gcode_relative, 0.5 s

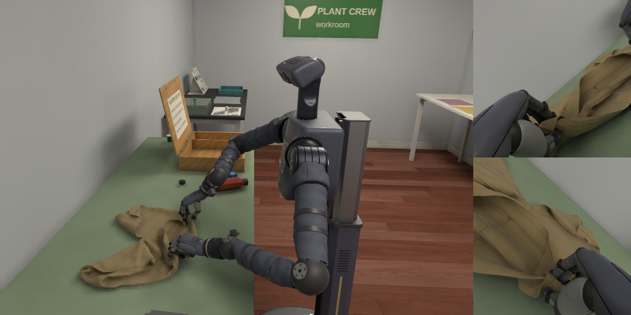R 479 -95 821, 5 0 -100, 100 4 5, 0, tips 17 44 120, 21 59 124, 4 59 124, -13 57 122, -28 59 109. L 482 179 836, 57 -21 -79, -74 28 -61, 2, tips 17 -43 121, 22 -60 125, 4 -60 124, -13 -56 122, -28 -58 109. Base. Camera 263 1288 1588, 2 -94 -33, -100 -3 2

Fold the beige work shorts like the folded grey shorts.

T1 G91 G1 X5.4 Y-0.1 Z23.0 A-0.1 B-1.2 C0.8 S0.0
T1 M100 (thumb) -0.2 1.1 0.3
T1 M100 (index) 0.1 -2.6 -0.5
T1 M100 (middle) -0.2 -1.0 0.0
T1 M100 (ring) -0.1 -1.1 0.2
T2 G91 G1 X7.9 Y3.1 Z20.4 A1.0 B3.4 C1.2 S0.6
T2 M100 (thumb) -0.5 -1.4 -0.6
T2 M100 (index) -0.5 1.0 -0.5
T2 M100 (middle) -0.1 1.0 -0.8
T2 M100 (ring) 0.0 0.9 0.1
T2 M100 (little) -0.1 1.1 0.0
